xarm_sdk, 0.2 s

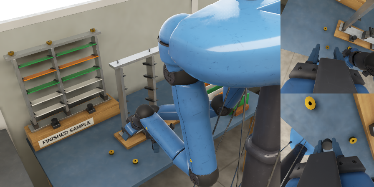R 424 85 55, 0 0 -100, 91 -42 0, 32. L 416 231 232, 58 3 -81, 15 -99 7, 48. Base. Camera -483 733 1074, 72 -46 -52, -58 -81 -7
right.set_servo_cartesian([424.0, 85.3, 54.9, -179.9, 0.0, 65.0])
right.set_gripper_position(294)
left.set_servo_cartesian([416.0, 231.3, 232.3, 174.9, -35.2, 11.6])
left.set_gripper_position(438)
base.move(0.0, 0.0, 0.0)

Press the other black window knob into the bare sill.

right.set_servo_cartesian([448.9, 44.2, 64.6, -179.7, 0.4, 57.0])
right.set_gripper_position(204)
left.set_servo_cartesian([416.4, 231.2, 232.2, 174.9, -35.2, 11.6])
base.move(-0.1, 0.0, 0.0)
